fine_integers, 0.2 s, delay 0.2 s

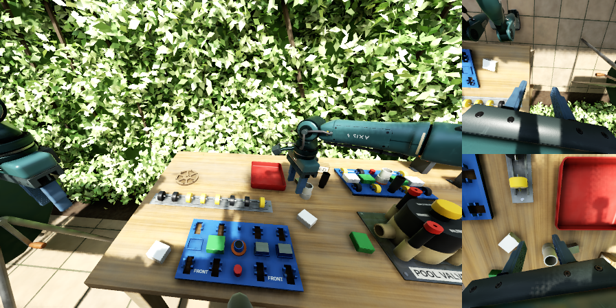R 531 -202 83, 0 0 -100, 99 15 0, 52. L 331 403 193, -1 0 -100, 21 98 0, 49. Base. Camera 119 4 460, 85 4 -53, 5 -100 0
53092,-20159,8325,-20419,-23812,-12,5217,33065,40259,19298,-3308,-31171,-38,4862,0,0,0

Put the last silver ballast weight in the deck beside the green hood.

60438,-25089,7865,-19630,-24560,-27,5217,33079,40274,19272,-3300,-31159,-41,4861,3,3,-1
